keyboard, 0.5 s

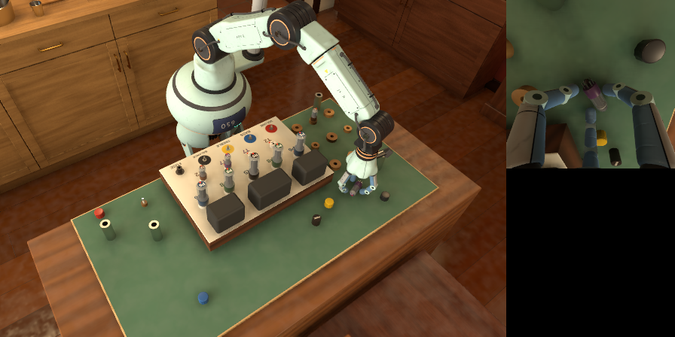R 338 974 752, 0 100 1, -8 1 -100, 42, tips 0 -29 146, 25 15 147, -25 15 146. Base. Camera 999, 2 77 64, 100 -3 0

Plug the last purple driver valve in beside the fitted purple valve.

> r19 x1
